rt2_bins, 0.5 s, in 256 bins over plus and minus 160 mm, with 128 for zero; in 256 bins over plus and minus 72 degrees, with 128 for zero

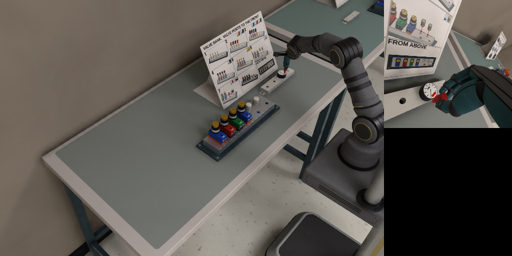R 550 -267 102, 1 0 -100, 52 -85 1, 9, tips 13 27 104, 20 49 105, 5 48 105. Base. Camera -119 1092 1173, 48 -51 -71, -73 -68 0

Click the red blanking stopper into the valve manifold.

0 104 243 133 128 128 126 255 129 131 128 128 127 128 127 126 126 128 128 128
